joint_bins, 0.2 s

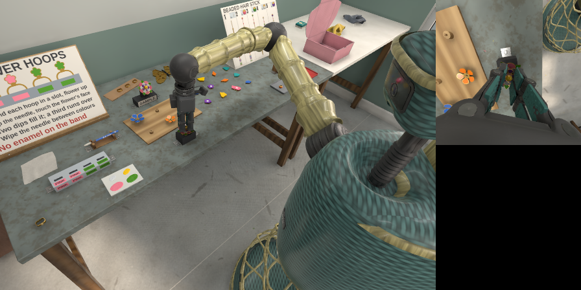R joints 124 64 73 125 -71 -93 -145, 568 -282 73, 0 -1 -100, -41 91 -1, 17. Torso joints 404. Base. Camera 391 396 706, 5 -69 -72, -99 -15 7

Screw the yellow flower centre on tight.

128 129 128 128 128 128 128 39 128 128 128 128
